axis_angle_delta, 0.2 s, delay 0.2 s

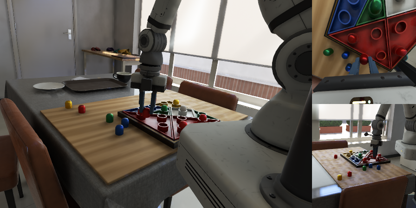R 406 205 87, 0 1 -100, -49 -87 -1, 25. Camera -200 398 321, 89 -33 -32, -32 -94 9

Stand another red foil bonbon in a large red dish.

position: -3.6 -5.0 -0.2; rotation: -0.71 -0.02 -0.70 0.7; gripper: 2.3
